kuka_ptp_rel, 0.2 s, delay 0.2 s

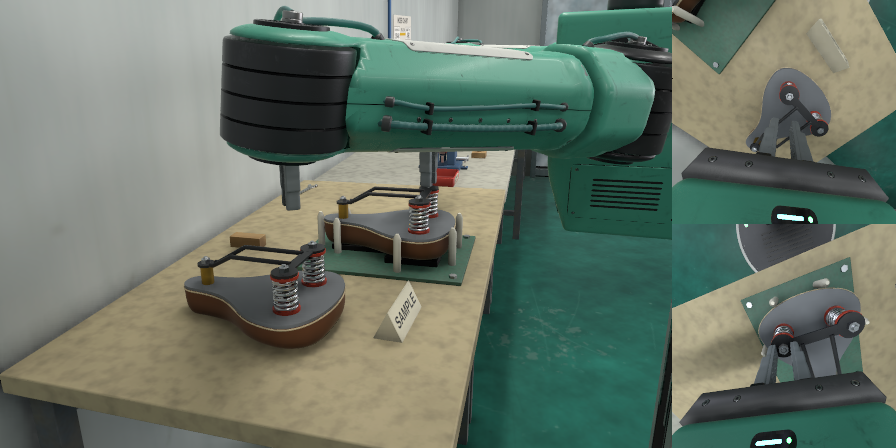R joints 92 39 -88 135 -87 91 -78, 375 -117 145, 0 0 -100, 10 100 0, 20. L joints 99 53 -91 118 -83 93 -76, 501 228 186, 0 0 -100, -63 78 0, 17. Torso joints 596. Base. Camera 118 969 414, 37 -88 -31, -93 -38 -3

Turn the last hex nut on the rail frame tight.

R: PTP_REL {A1 -0.44, A2 -0.02, A3 0.49, A4 -0.01, A5 -0.09, A6 0.43, A7 -23.04}
